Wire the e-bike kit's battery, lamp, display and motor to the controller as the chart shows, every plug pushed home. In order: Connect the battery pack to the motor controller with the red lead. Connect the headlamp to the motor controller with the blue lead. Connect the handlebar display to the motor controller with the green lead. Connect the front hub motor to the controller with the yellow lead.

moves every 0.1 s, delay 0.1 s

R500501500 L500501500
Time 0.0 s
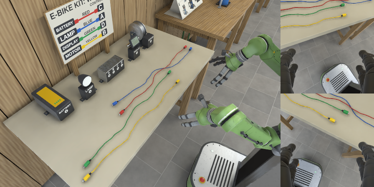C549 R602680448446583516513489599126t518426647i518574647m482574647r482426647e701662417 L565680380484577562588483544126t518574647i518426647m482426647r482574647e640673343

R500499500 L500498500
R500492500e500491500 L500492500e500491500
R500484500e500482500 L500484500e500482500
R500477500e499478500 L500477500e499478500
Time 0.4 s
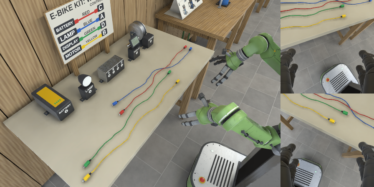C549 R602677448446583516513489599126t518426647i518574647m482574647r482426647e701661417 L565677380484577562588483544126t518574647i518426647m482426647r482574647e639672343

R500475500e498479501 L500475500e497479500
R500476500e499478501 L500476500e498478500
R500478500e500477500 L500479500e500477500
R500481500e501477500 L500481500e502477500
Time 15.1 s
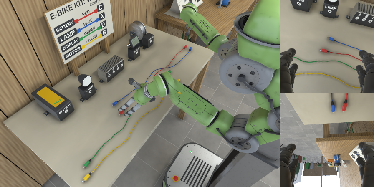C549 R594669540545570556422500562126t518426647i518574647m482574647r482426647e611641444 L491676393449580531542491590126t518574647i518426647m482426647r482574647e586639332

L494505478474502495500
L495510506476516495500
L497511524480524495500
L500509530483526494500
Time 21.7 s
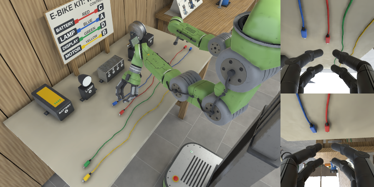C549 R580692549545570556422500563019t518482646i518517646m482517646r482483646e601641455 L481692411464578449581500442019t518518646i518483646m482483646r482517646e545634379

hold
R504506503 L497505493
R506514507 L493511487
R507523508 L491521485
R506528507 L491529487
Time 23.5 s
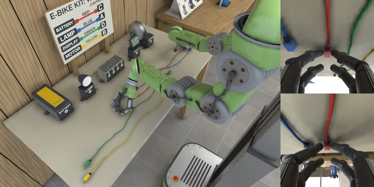C549 R583708553545570556422500563014t518485646i518515646m482514647r482486647e599642459 L476709404464579449581500442014t518514647i518485646m482486647r482514647e543639376

Rt500499500i500501500m500495500r500505500 Lt500499500i500499500m500505500r500495500
Rm500495500r500505500 Lt500500499m500505500r500495500
Rm500495500r500505500 Lm500505500r500495500
Ri500499500m500497500r500503500 Lt500497499i500502499m500501499r500499499
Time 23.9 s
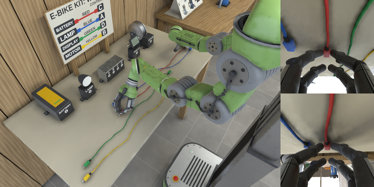C549 R583708553545570556422500563014t518485646i518515647m482509647r482491647e599642459 L476709404464579449581500442013t518513647i518484647m482491647r482509647e543639376

Rt500513495i500480492m500483491r500517491 Lt500485494i500521491m500518490r500482490
Rt500502500i500498500m500497499r500503499 Lt500473486i500537479m500534477r500466477
Rt500504499i500494498m500492497r500508497 Lt500467478i500546467m500542465r500458465
Rt500517492i500476487m500474485r500526485 Lm500540467r500460467
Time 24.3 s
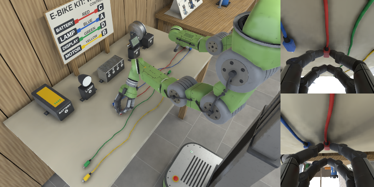C549 R583708553545570556422500563010t518487646i518512646m482506646r482494646e599642459 L476709404464579449581500442008t518510646i518486646m482495645r482505645e543639376

Rt500529483i500460473m500460469r500540469 Lm500540467r500460467
Rt500532479i500457467m500456463r500544463 Li500545468
Rt500531480i500457468 Lt500469479
L501500499
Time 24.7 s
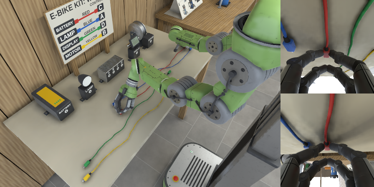C549 R583708553545570556422500563007t518488645i518512645m482505646r482495646e599642459 L476709404464578449581500442007t518509645i518486646m482495645r482505645e543639376

R501498499t500530481 L501498499
R501496499 L501496500
R500493499 L501493500
R500490499 L500490499
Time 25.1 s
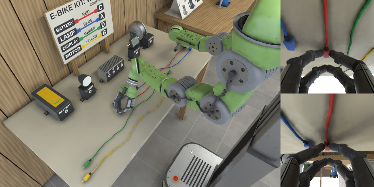C549 R583708553545570556422500563007t518489645i518512645m482504646r482496646e600642459 L476708404464578449581500442007t518509645i518486646m482495645r482505645e544639376

R501488499 L500488499
R501487500 L500488499
R501489500 L501489499
R501492499 L501492499
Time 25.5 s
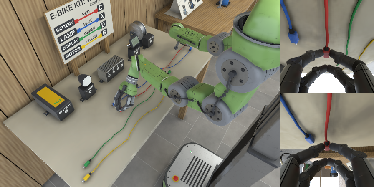C549 R583703553545570556422500562007t518489645i518512645m482504646r482496646e600642458 L476703404464579450581500442007t518509645i518486646m482495645r482505645e544638375

hold
hold
R500500500
hold
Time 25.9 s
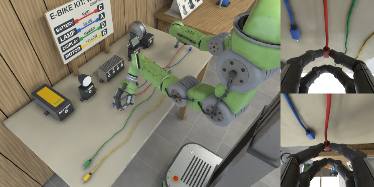C549 R584700553545570556422500562007t518489645i518512645m482504646r482496646e601641458 L476701404464579449581500442007t518509645i518486646m482495645r482505645e544638375

Rm500472482r500528482
Rm500509500r500491500
Rm500515504r500485504
Rm500520506r500480506 L500500499
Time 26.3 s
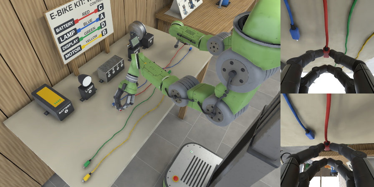C549 R583700554545570556422500563007t518489645i518512645m482506646r482494646e601641458 L476701404464579449581500442007t518509645i518486646m482495645r482505645e544638375

Rm500520505r500480505
Rm500521503r500479503
Rm500521501r500479501
Rm500521500r500479500
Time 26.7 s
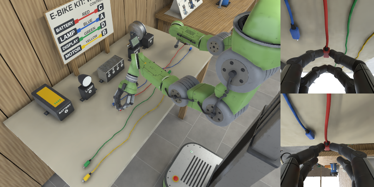C549 R583700554545570556422500563007t518489645i518512645m482529652r482471652e601641458 L476701404464579449581500442007t518509645i518486646m482495645r482505645e544637375

Rm500521498r500479498
Rm500521497r500479497
Rm500521496r500479496
Rm500521494r500479494
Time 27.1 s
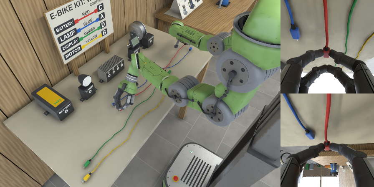C549 R583700554545570556422500563007t518489645i518512645m482559650r482441650e601641458 L476701404464578449581500442007t518509645i518486646m482495645r482505645e544637375

hold
Lm500524485r500476485
Lm500489501r500511501
Lm500483505r500517505
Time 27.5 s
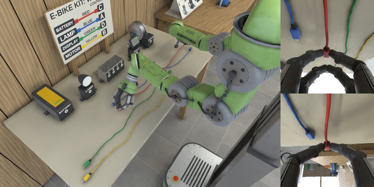C549 R583700554545570556422500563007t518489645i518512645m482576645r482424645e601641458 L476701404464578449581500442007t518509645i518486646m482495645r482505645e544637375

Lm500481506r500519506
Lm500480505r500520505
Lm500479503r500521503
Lm500479501r500521501
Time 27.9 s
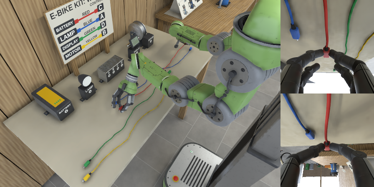C549 R583700554545570556422500563007t518489645i518512645m482576645r482424645e601641458 L476701404464578449581500442007t518509645i518486646m482476650r482524650e544637375

Lm500479500r500521500
Lm500479498r500521498
Lm500479497r500521497
Lm500479495r500521495
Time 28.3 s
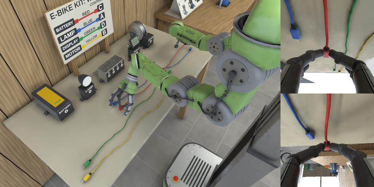C549 R583700554545570556422500563007t518489645i518512645m482576645r482424645e601641458 L476701404464578449581500442007t518509645i518486646m482447651r482553651e544637375

Lm500479494r500521494
hold
R500499498m500519489r500481489 L500500499500501500500m500480491r500520491
R496495495 L498497495500502500500m500481490r500519490
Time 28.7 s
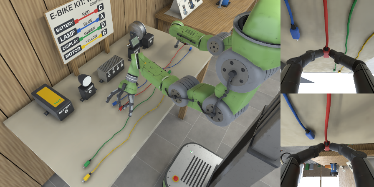C549 R583700553545570556422500563007t518489645i518512645m482577645r482423645e601641458 L476701404464578449581500442007t518509645i518486646m482424645r482576645e544637375

R490491490500497500500m500518489r500483489 L494493490500504500500m500481489r500519489
R480486481500492500500m500510493r500490493 L489489484500509500500m500486491r500514491
R471484472500486500500m500507495r500493496 L486487480500514501500m500489492r500510492
R466485466501483500500m500506496r500496497 L484487478500517501500m500493494r500507494
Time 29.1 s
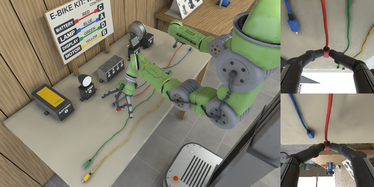C549 R577696548540570559417500556007t518489645i518512645m482598632r482402632e601642454 L472697400459579453575500434007t518509645i518486646m482401632r482598633e546639371

R464489464500482500500 L483488477500518500500
R463493465500482500500 L482490478500518500500
R463496465500481500500 L482493479500519501500
R463497465500481500500 L481494480500519501500
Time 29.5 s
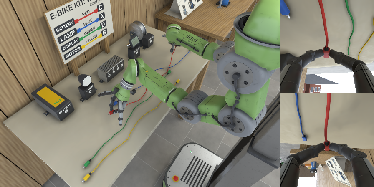C549 R561691533523569568405500532007t518489645i518512645m482603629r482400630e605644442 L465692391449579466555500417007t518509646i518486646m482397628r482603628e551642360

R463497465500481500500 L480496481499519501500
R463499465500481500500 L479497482499518501500
R462500465500481500500 L478499484500518501500
R461500465500481500500 L476501486500519501500
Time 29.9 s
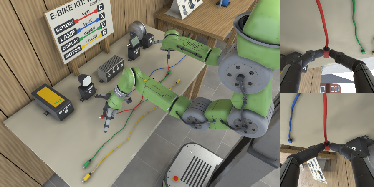C549 R547690520506569572400500508007t518489645i518512645m482603629r482400630e608646435 L457691384442579479534500406007t518509646i518486646m482396628r482604628e556644353

R462501465500482500500 L475504489500519501500
R462502465500481501500 L474506491500519500500
R462504466499481501500 L474506495500519500500
R462504467499481500500 L473507499500519501500
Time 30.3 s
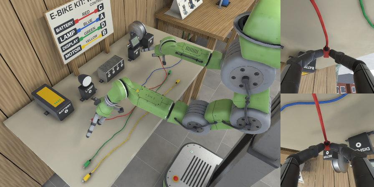C549 R527690503484569571403500477007t518489645i518512645m482603629r482400630e609646431 L444692380438578498504500400007t518509646i518486646m482396628r482604628e554645350

R461504467500481500500 L473508502500519501500
R460505467500481501500 L473508505500519500500
R459506468499481501500 L474508507500519500500
R459507469499481500500 L475509510501519500500
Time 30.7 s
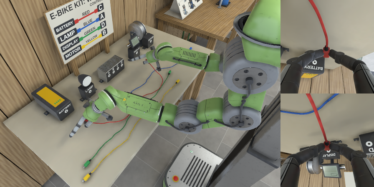C549 R510691489466569564412501452007t518489645i518512645m482603629r482400630e606646429 L432695381439578514476499403007t518509646i518486646m482396628r482604628e546644351

R459507470500481500500 L476509512501518500500
R457509473500481501500 L477508513500518500500
R456510476499481501500 L479507514500517500500
R461511484499483500500 L483505513500514500500
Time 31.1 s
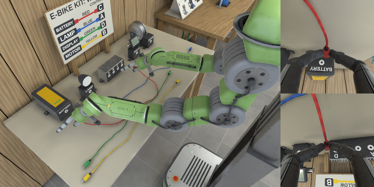C549 R491695477450569552428501430007t518489645i518512645m482603629r482400630e599646429 L422698386445578530452499412007t518509646i518486646m482396628r482604628e533642351

R467511492499486500500 L487504511501510500500
R478509499499492501500 L492503507501506500500
R489506502500496501500 L496501504500503500500
R497503502 L500500502
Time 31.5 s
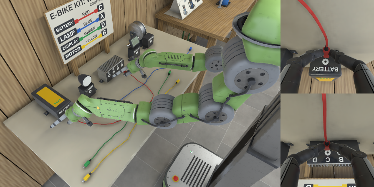C549 R478699473442569543441500419007t518489645i518512645m482603629r482400630e590644431 L416700390449578537441500419007t518509646i518486646m482396628r482604628e524639352

L501500501
hold
hold
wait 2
R501500501
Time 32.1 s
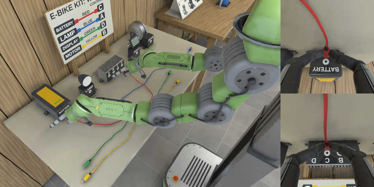C549 R477699474442569543441501419007t518489645i518512645m482603629r482400630e589644431 L416700391449578537441500420007t518509646i518486646m482396628r482604628e523639353

L502499501
R501501501
L501500500
hold
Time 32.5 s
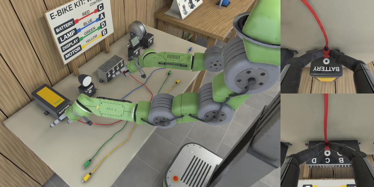C549 R477699474442569543441500419007t518489645i518512645m482603629r482400630e589643432 L416700391449578537441500420007t518509646i518486646m482396628r482604628e523639353

hold
R495499504m500501499r500498499 L495500505
R488499509 L488500510500500499500
R486499511r500497498 L486500511499500499500
R488500509 L488501509
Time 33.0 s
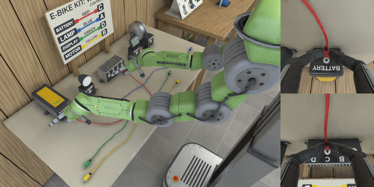C549 R475699476442569543441500419007t518489645i518512645m482603629r482398629e585642433 L414699393450578537441500419007t518509646i518486646m482396628r482604628e519637354

R492500506 L492500507
R495500505 L495498505
R496500504 L497499504
R495500504 L495500504
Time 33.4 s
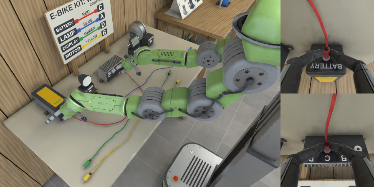C549 R470699479442569543441501419007t518489645i518512645m482603629r482396628e581640435 L409700396450579537441500420007t518509646i518486646m482396628r482604628e514634356

R494500505 L494501505
R493500506 L493500506
R492500506 L492500506
R492501507 L491500507
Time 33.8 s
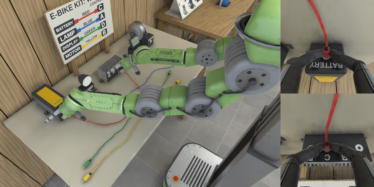C549 R469699480442570542442501419007t519489645i518512645m482603629r482396628e578638436 L408700397451579536441500420007t519509645i518486646m482396628r482604628e511632357

R493501506
L495500504
R497500502 L498500502
R500500500 L500500500
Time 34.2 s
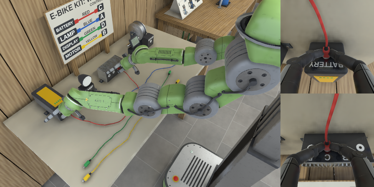C549 R468699481442570542442501419007t519489645i518512645m482603629r482396628e577637436 L407700398451579536440500420007t519509645i518486646m482396628r482604628e510630358

R501500500 L501500500
R502500500 L502500499
R502500500
hold
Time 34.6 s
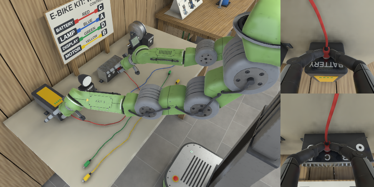C549 R469699480442569542441500419007t519489645i518512645m482603629r482396628e578638436 L407700398450579536441500420007t519509646i518486646m482396628r482604628e511632357

hold
Lt500504498i500509494
Lt500517499i500492498
Lt500516498
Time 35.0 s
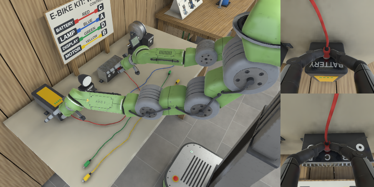C549 R469699480442569543441500419007t519489645i518512645m482603629r482396628e578639436 L408700398450579537441500420010t519513645i518487645m482396628r482604628e512632357

L501499499t500514500i500490499
Lt500498501i500492501
Lt500493502i500498502
Lt500492502i500501503
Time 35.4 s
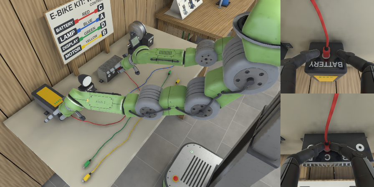C549 R469699480442569543441500419007t518489645i518511645m482603629r482396628e578639436 L407700397450579537441500419032t519524645i518476644m482396628r482604628e512632357

Lt500495500i500503502
Lt500497500
Lt500498499
hold
hold
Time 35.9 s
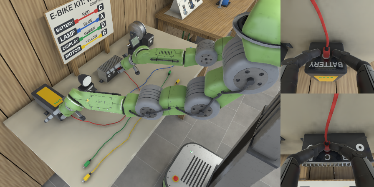C549 R469699480442569543441500419007t518489645i518511645m482603629r482396628e578639436 L408700397450579537441500419022t519516645i518478646m482396628r482604628e512632357

Rt500513493i500474485
Rt500489500i500509499
Rt500486499i500508498
Rt500485499i500508498
Rt500497501i500509501
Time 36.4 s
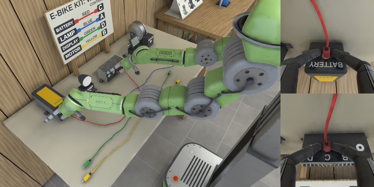C549 R469699480442569543441500419023t518478645i518517643m482603629r482396628e578639436 L408700397450579537441500420022t519516645i518478646m482396628r482604628e512632357

Rt500505502i500503503
Ri500500503
Rt500504501
Rt500503500
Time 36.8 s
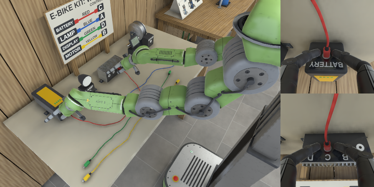C549 R469699480442569543441500419026t518480646i518521646m482603629r482396628e578639436 L408700398450579537441500420022t519516645i518478646m482396628r482604628e512632357

Rt500502499
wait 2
R507495498t500502501i500496500m500465518r500536519 L505495498t500502501i500503500m500535519r500465519
R515490497500501500500m500460518r500541519 L511490497500499500500m500541519r500459519
R530487501500505500500m500466512r500535513 L520485498500496500500m500535513r500465513
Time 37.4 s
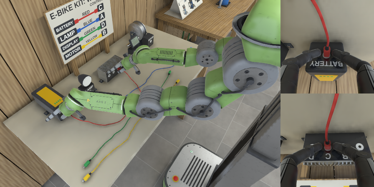C549 R469698480442569543441500419021t518482646i518519646m482596635r482403633e580639435 L408699397450579537441500420022t519517645i518479646m482403633r482597633e513633357

R542485507500510501500m500483502r500519503 L527482501500492500500m500519503r500481503
R548488513500514501500m500488500r500514501 L529485504500488500500m500514500r500486500
R549491518500517500500m500488500r500513500 L527490507500485500500m500513500r500487500
R548495522500518499500m500487500r500513500 L525494510500483500500m500513500r500487500
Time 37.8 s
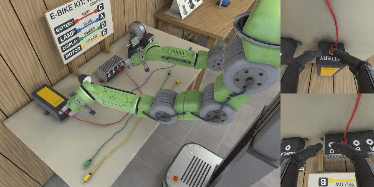C549 R488692484448569551430499429017t518484647i518516646m482557646r482444647e593643432 L419692397446579529452500412021t519518646i518481646m482444646r482556646e525637356

R548497524501519499500m500487500r500512500 L524496511500483500500m500513500r500487500
R548498525501519500500m500487500r500513500 L524498511500483500500m500513500r500487500
R548499525500518500500m500488500r500512500e519507498 L524499511500483500500m500513500r500487500e510501504
R548499526500518500500m500488500r500512500e510504500 L524499512500483500500m500512500r500488500e514503508
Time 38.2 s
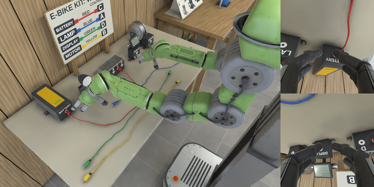C549 R508690494463569562414500449017t518484647i518516646m482542646r482459646e603645431 L429690401440579515475500403021t519518646i518481646m482460646r482540646e535639359

R547501526501519499500m500488500r500512500e514504499 L524500512500483500500m500512500r500488500e507502505
R547502527501519500500m500488500r500512500 L523501512500483500500m500512500r500488500e509500510
R547502527500518500500m500488500r500512500 L523503513500483500500m500511500r500489500
R547503527500518499500m500488500r500512500 L523503513500482500500t500497499i500504499m500503499r500497499
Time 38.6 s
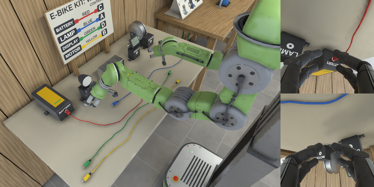C549 R528690506480569569404499473017t518484647i518516646m482528646r482473647e610647431 L438690406438579500500500400021t519518646i518481646m482474646r482526646e540640362

R546503527501519499500t500503499i500497499m500497499r500503499 L524504513500483500500t500488495i500518493m500514495r500486495
R546504527501519499500t500511495i500484494m500488495r500512495 L523504513500483500500t500501501i500500501m500503501r500497501
R546504527500518500500t500499500i500500501m500496500r500504500 L523504514500483500500i500495502m500501502
R546505528500518500500t500496502m500498502r500501502 L523505514500483500500m500498503r500502503
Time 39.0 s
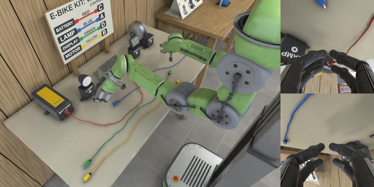C549 R548691517499569572400500499002t518490644i518508644m482516644r482485644e613647431 L448691412440578484525500403010t519514645i518489645m482482645r482518645e542639368

R546506528500518500500i500508503m500501503r500498503 L523506514500483500500
R546507527501518499500t500498501 L522506513500483500500m500501500r500499500
R545507527501518499500m500499500 L522508513500483499500
R545509526500518500500 L523508513501483499500
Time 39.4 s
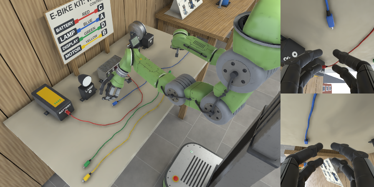C549 R568694529518569570403500525015t518484647i518515647m482516647r482484647e614648434 L458694417445578470548500412020t519519647i518482646m482481647r482519647e541636376

R543509525500517500500 L523509513501483500500
R538510522500515500500 L521509512500485500500
R531509517500511500500 L518509510500488500500
R521507510500506499500 L514509507500493499500
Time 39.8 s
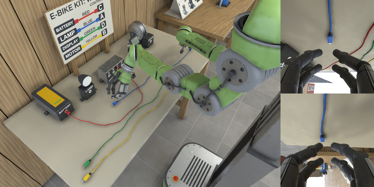C549 R585698540533570563412500547016t518484647i518516647m482516647r482484647e613647440 L467697423453578458567500426020t519519647i518482646m482481647r482519647e539632386

R512504505 L510507504
R505502501501501500500 L505504501
hold
hold
